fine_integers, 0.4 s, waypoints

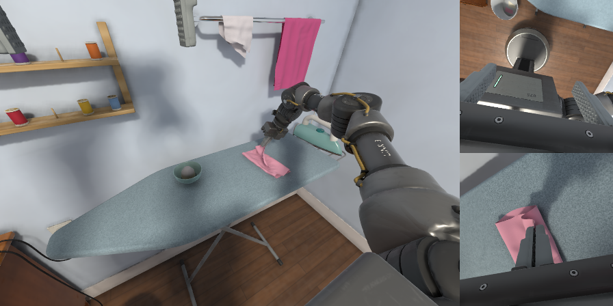R 669 -533 936, 34 24 -91, -12 -95 -30, 2. L 314 -41 1390, 0 0 -100, 0 -100 0, 110. Camera 127 -43 1391, 71 -39 -58, -48 -88 0
66934,-53337,93553,-28102,2424,-4754,152,31374,-4078,138993,-31408,5,-1,11000

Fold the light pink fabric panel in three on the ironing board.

67751,-52059,95344,-31009,907,-5001,44,31430,-4067,138951,-31417,16,-3,11000
